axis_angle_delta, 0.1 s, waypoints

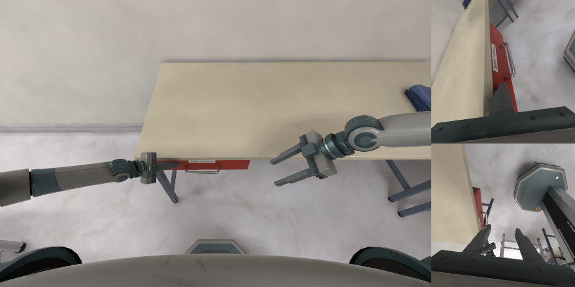R 393 -207 959, 0 58 -82, -100 0 0, 69. L 533 192 744, 43 -64 -64, -83 1 -56, 0. Base. Head 0 55. Camera 126 0 1510, 57 0 -82, 0 -100 0

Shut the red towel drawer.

right position: 0.0 0.0 0.0; rotation: 0.96 0.01 -0.27 0.9
left position: -0.3 0.0 0.2; rotation: 0.36 -0.24 0.90 0.3; gripper: 0.0
base: 0.0 0.0 0.0
head: -0.4 -0.2
